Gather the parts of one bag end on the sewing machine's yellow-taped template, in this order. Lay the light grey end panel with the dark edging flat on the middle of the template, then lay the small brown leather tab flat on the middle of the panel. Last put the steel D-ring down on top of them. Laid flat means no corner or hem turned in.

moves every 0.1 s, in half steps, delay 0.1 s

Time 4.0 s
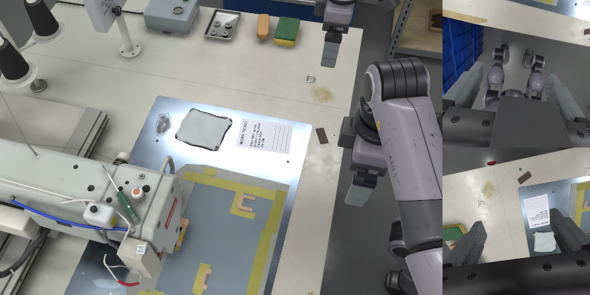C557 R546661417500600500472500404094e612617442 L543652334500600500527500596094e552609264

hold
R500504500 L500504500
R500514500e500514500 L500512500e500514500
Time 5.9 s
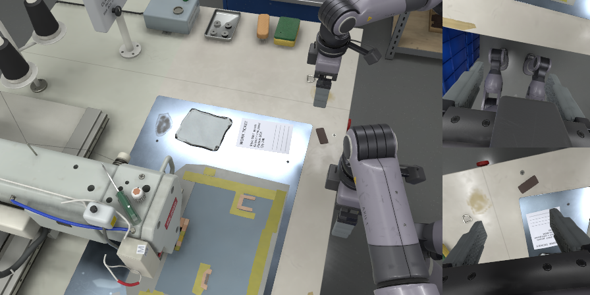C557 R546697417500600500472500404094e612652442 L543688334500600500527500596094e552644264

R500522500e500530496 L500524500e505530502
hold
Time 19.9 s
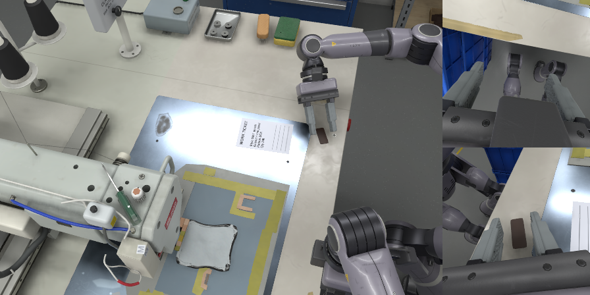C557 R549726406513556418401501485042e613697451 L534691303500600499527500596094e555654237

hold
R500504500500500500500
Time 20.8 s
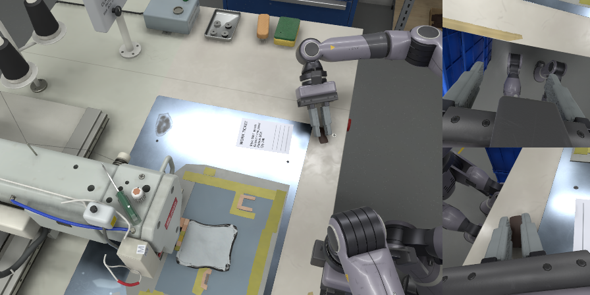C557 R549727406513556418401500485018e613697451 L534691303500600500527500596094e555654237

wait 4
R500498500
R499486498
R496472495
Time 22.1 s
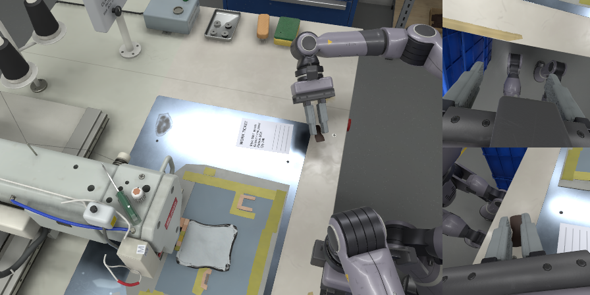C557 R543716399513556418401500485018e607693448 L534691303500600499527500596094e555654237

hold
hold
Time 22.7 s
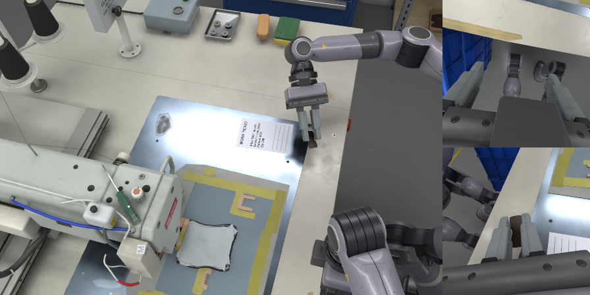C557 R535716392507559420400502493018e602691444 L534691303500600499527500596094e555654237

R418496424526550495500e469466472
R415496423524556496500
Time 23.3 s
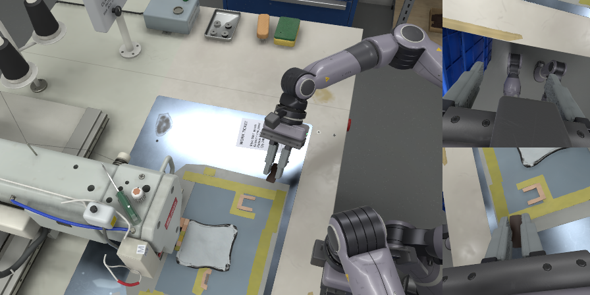C557 R508715367464574443416501554018e591679432 L534691303500600499527500596094e555655237

R415498423498564512500
R415498423495564515500
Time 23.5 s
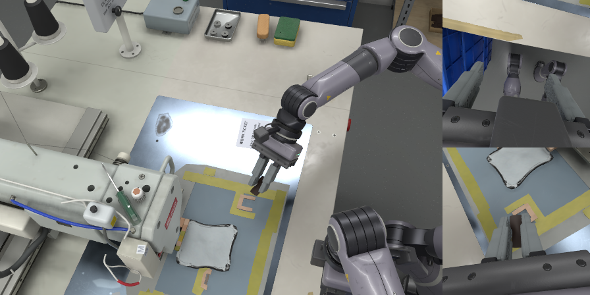C557 R499715359450573454430498572018e587674424 L534691303500600499527501596094e555655237

R419500426491560519500
R419502428485556521500
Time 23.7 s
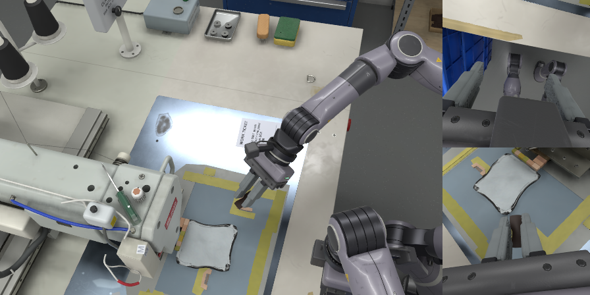C557 R490715351436568464448496586018e583669413 L534691303500600499527501596094e555655237

R419508426484546520500
R420516425486534519500
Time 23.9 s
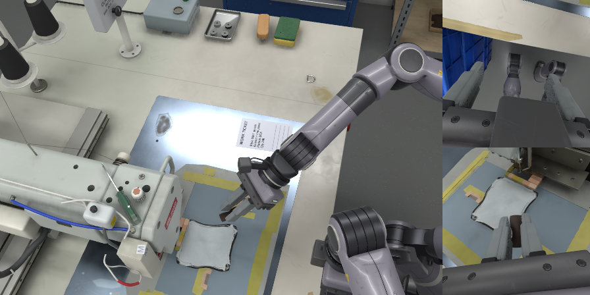C557 R482715343426561473464498593018e579668400 L534691303500600499527501596094e555655237

R437524440492520512500
R458526462
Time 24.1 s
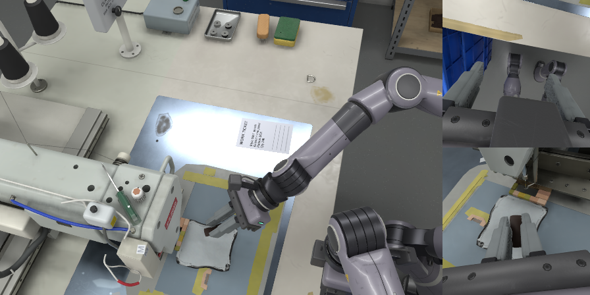C557 R475718336421557477472500596018e576674389 L534691303500600499527500596094e555655237

R478518483498504501500
hold
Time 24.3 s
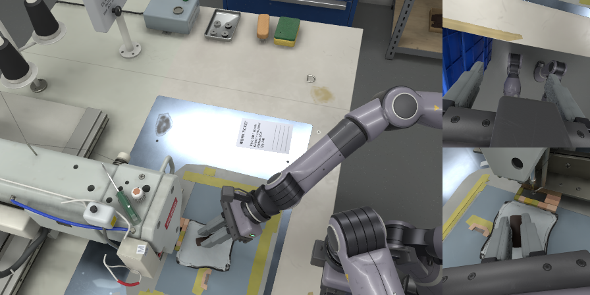C557 R472720334421557478473500596018e576678385 L534691303500600499527501596094e555655237

R498500501
hold
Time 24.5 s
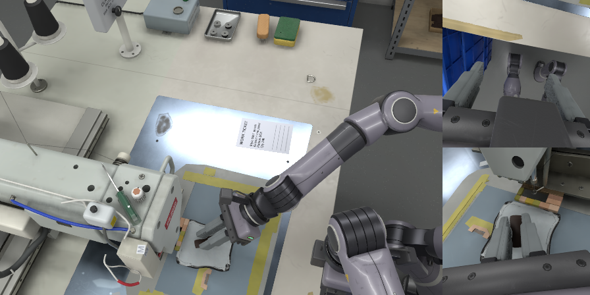C557 R472720334420556478473500596018e575678384 L534691303500600499527500596094e555655237

hold
R497512499
R495522498
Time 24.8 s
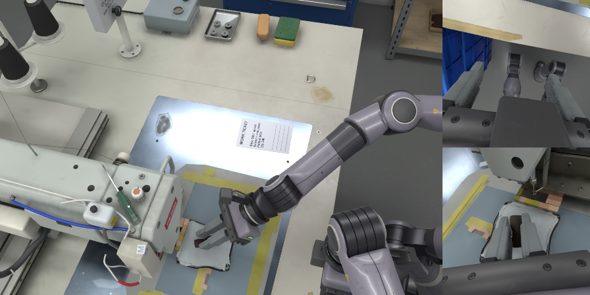C557 R472720334420556478473500596018e575679384 L534691303500600500527500596094e555655237

R496524495
R498520496
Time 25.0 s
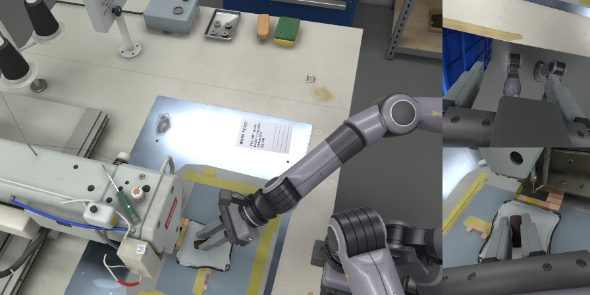C557 R471723334420556478473500596018e575681383 L534691303500600500527500596094e555655237

hold
R499504503500500500512
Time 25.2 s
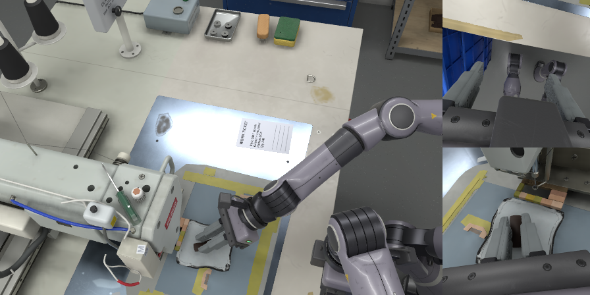C557 R471725334420556478473500596018e575681383 L534691303500600500527500596094e555655237

hold
R500498500
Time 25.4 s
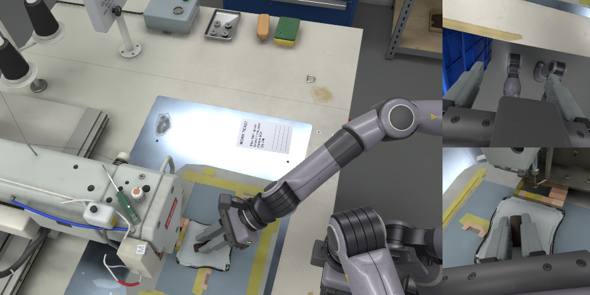C557 R471725334420556478473500596018e575681383 L534691303500600500527500596094e555655237

hold
hold
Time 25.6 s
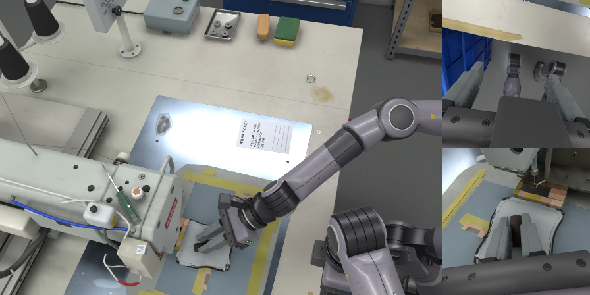C557 R471725334420556478473500596030e575681383 L534691303500600500527500596094e555655237

R500500500
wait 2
R502482504
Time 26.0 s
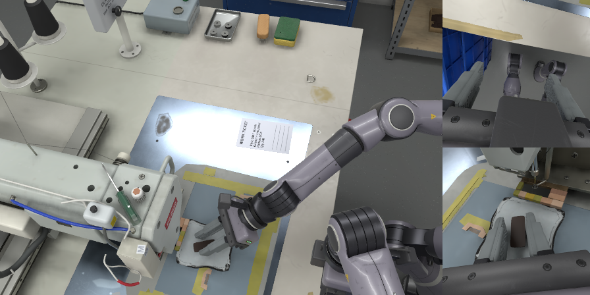C557 R471725334420556478473500596030e575681383 L534691303500600500527500596094e555655237

R508462514500500500520
R524450542
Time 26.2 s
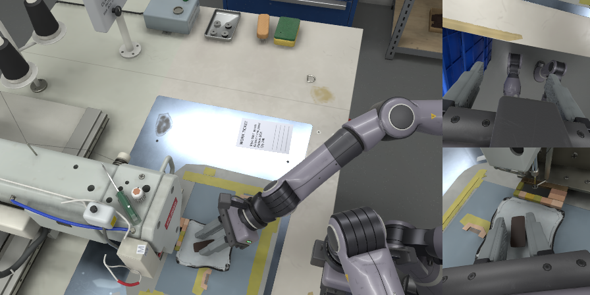C557 R471722334420556478473500596030e575678385 L534691303500600500527500596094e555655237

R542454569500502500500
R554466590500506500500
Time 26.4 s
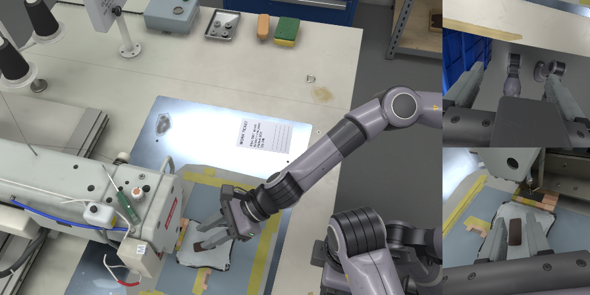C557 R474717340420556478474500596030e578671394 L534691303500600500527500596094e555655237

R562482600501510497500
R563494603501512497500e545450592
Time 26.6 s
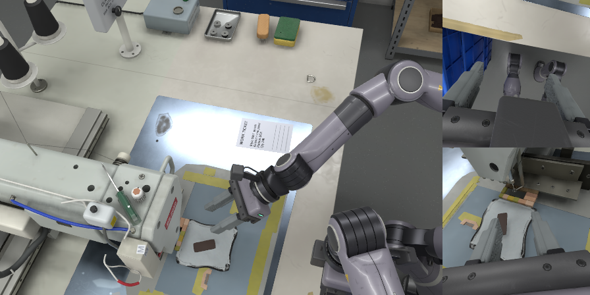C557 R481714350420556480476500597050e582664405 L534691303500600500527500596094e555655237

R564500605501512497500e550462587
R563502603501512497500e555476588
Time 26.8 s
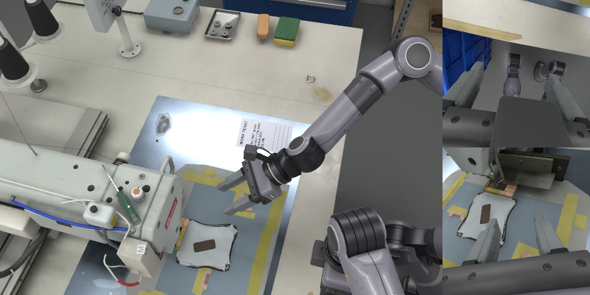C557 R488713361419557484481500598050e587660414 L534691303500600500527500596094e555655237

R564502605499512498500e558484586
R562502606499512498500e563488582
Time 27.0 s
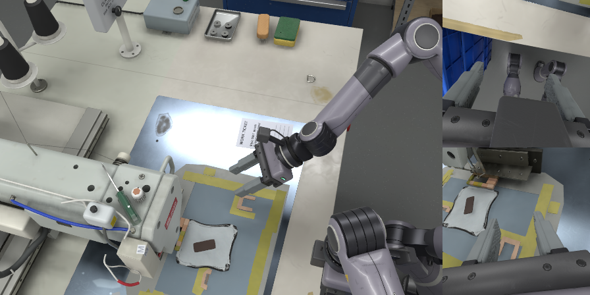C557 R494713372419557488485500599050e593658424 L534691303500600500527500596094e555655237

R562502606502512499500e568494578
R563502603502512499500e572514582
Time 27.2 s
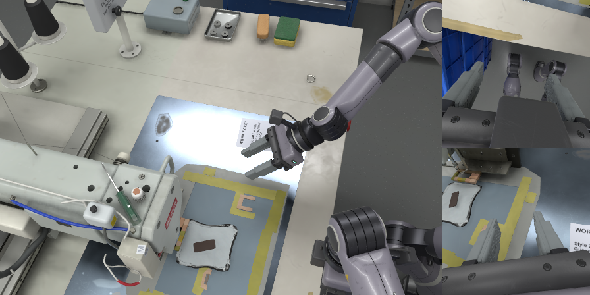C557 R501713383418557491489500599050e601657432 L534691303500600500527500596094e555655237

R564502605500512500500e578526582
R562502606500512500500e584528575
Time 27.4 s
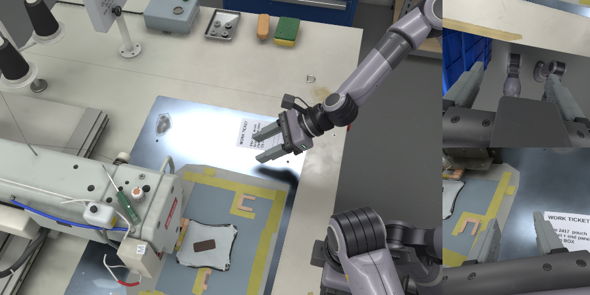C557 R508713394418557495493500600050e609660441 L534691303500600500527500596094e555655237

R562502604502514499500e585538568
R563502603500514500500e590540559
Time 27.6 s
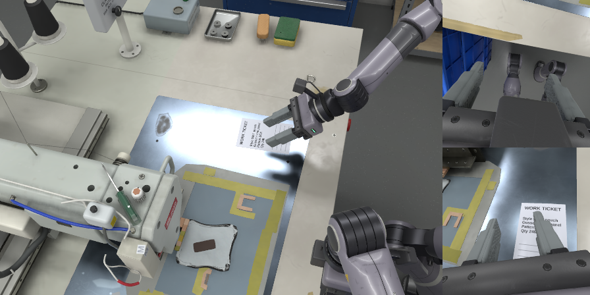C557 R515713405418557498498500600050e618664449 L534691303500600500527500596094e555655237

R564502605500512500500e596548553
R562500604500512500500
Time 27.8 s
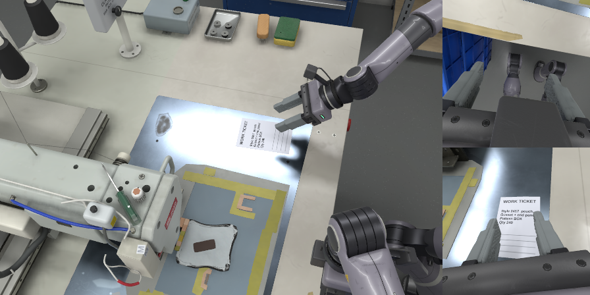C557 R522713416418557502503500600050e629669455 L534691303500600500527500596094e555655237

R562502604500512500500
R563504602501512502500
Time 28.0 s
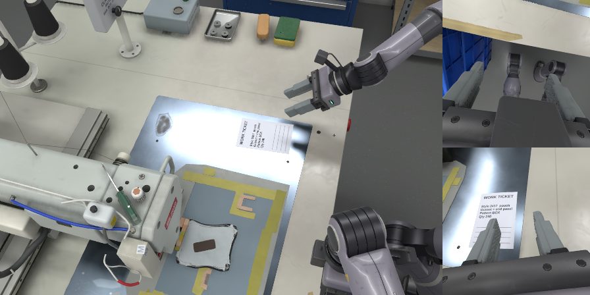C557 R529713428418557506507500600050e640674458 L534691303500600500527500596094e555655237

R563508602501510502500
R559516599501508502500
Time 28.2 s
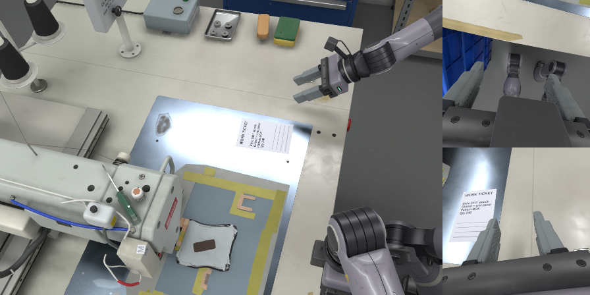C557 R536714439418556510512500599050e651680460 L534691303500600500527500596094e555655237

R554522592
R542528569500502500500
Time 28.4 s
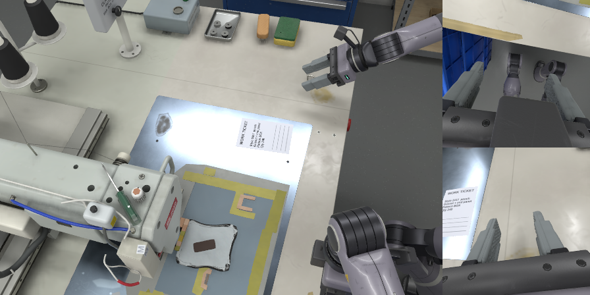C557 R542716449417555512514500599050e659686460 L534691303500600500527500596094e555655237

R526528546
R511518521
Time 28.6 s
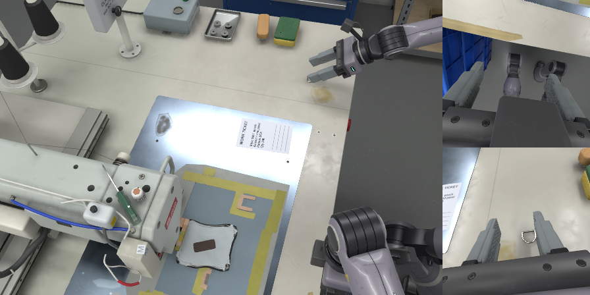C557 R546719456417555512514500599050e664689459 L534691303500600500527500596094e555655237

R503506507
hold
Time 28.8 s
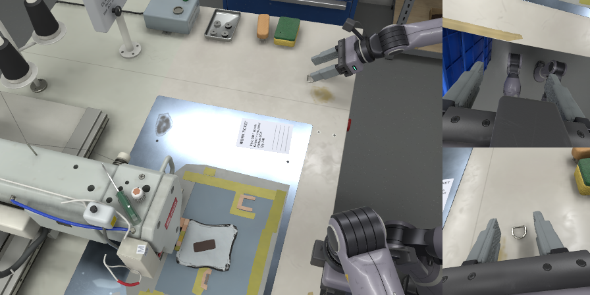C557 R547721457417555512514500599050e664689459 L534691303500600500527500596094e555655237

hold
R491516499
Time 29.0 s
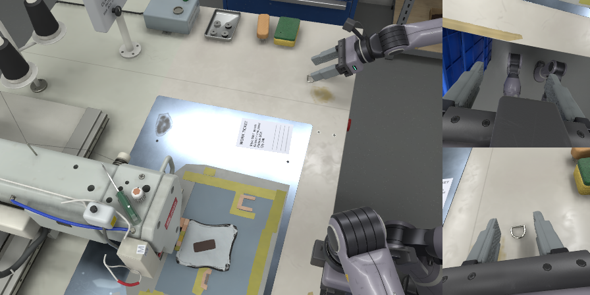C557 R547721457418555512514500599050e664689459 L534691303500600500527500596094e555655237

R485532500501500497500
R487538499
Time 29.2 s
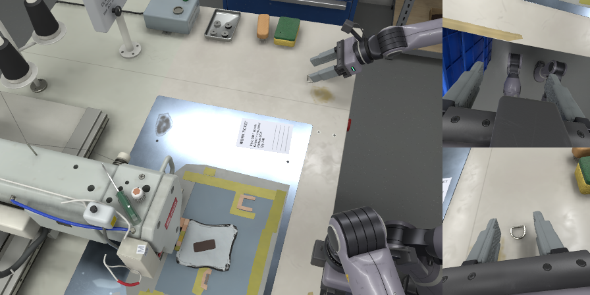C557 R546724457418556512514500599050e662688459 L534691303500600500527500596094e555655237

R493530499
R497518499
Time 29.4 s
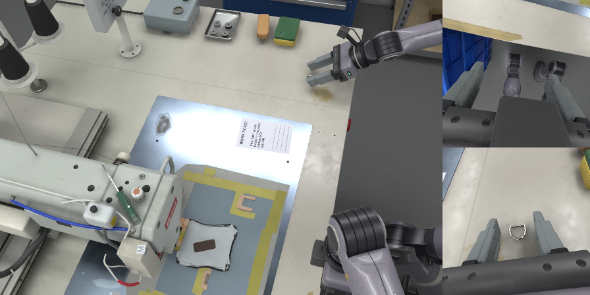C557 R545727457418556512514500599050e661688460 L534691303500600500527500596094e555655237

hold
hold
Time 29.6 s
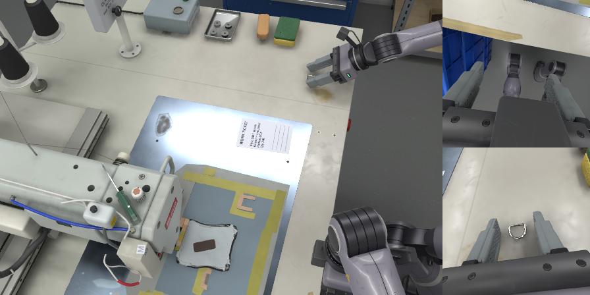C557 R545727457418556512514500599050e661688460 L534691303500600500527500596094e555655237

R498504501499500498468
R498502501
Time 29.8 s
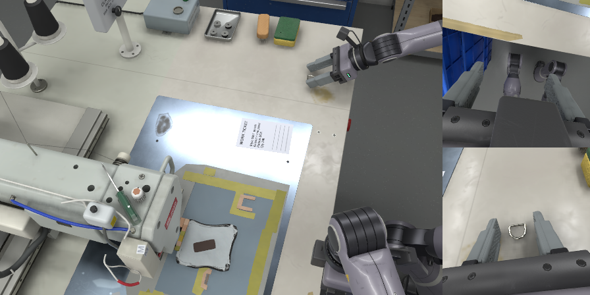C557 R545727457418556512514500599050e661688460 L534691303500600500527500596094e555655237

hold
hold
